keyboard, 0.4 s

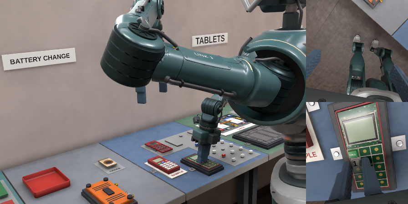R 167 542 1155, -17 98 -4, 79 16 60, 17. L -8 190 809, 1 100 0, 45 -1 89, 110. Base. Camera 1401, -1 26 97, 100 4 0

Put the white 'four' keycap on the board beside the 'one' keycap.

R> d2 r8 w3
